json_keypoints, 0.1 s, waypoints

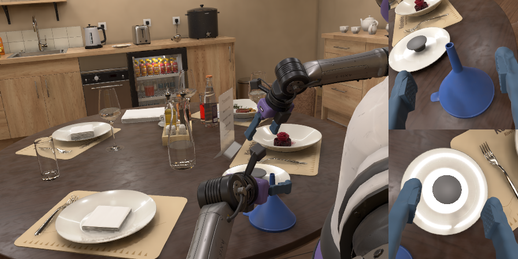R 417 -513 171, 47 -33 -82, -58 -82 0, 70. L 336 -293 128, -4 -95 -31, -100 5 -1, 90. Camera 81 443 519, 48 -82 -31, -87 -48 -6
{"right": {"points": [360.2, -473.0, 269.1, 442.9, -476.2, 171.2, 391.0, -549.7, 171.1]}, "left": {"points": [341.5, -179.2, 165.9, 281.2, -290.4, 128.1, 391.1, -295.7, 128.7]}}

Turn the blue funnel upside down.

{"right": {"points": [357.1, -471.7, 276.1, 439.4, -474.2, 177.8, 387.9, -548.0, 177.8]}, "left": {"points": [341.7, -186.3, 160.4, 281.9, -297.8, 122.7, 391.7, -302.5, 122.7]}}
